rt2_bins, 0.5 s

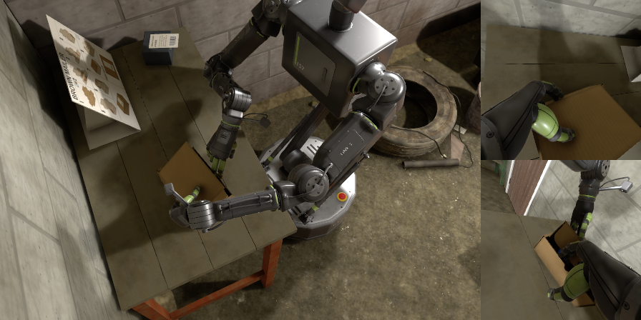R 442 8 888, 12 6 -99, 89 44 14, 72, tips 15 4 124, 24 90 125, 6 92 125, -10 40 66, -21 39 59. L 603 38 899, -54 -59 -60, -79 11 60, 72, tips 16 -3 125, 24 -89 126, 6 -90 125, -10 -40 66, -22 -39 60. Base. Camera 739 539 1995, -27 -41 -87, -80 59 -2

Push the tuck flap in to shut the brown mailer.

0 130 127 128 128 128 128 61 128 128 128 128 128 128 128 126 128 128 128 128 128 128 128 128 128 127 126 121 129 105 128 127 127 128 128 128 128 129 127 128 128 128 128 128 128 128 128 128
